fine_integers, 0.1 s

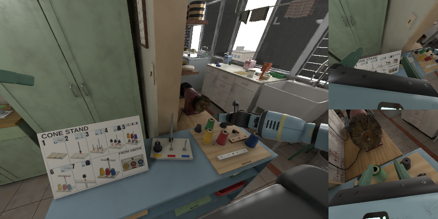R 568 -554 149, 81 -22 -55, -26 -97 0, 58. L 437 233 531, 78 -34 -53, -43 -90 -5, 110. Base. Head -17 34. Camera 121 -26 603, 79 -24 -56, -29 -96 0
56774,-55392,14924,26369,-3517,14286,5836,43655,23348,53104,25363,-6108,14299,11000,0,0,0,-2991,5997

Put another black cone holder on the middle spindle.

58037,-60103,13015,25902,-4380,14182,5837,43678,23346,53095,25365,-6109,14296,11000,6,-2,-3,-2972,5998
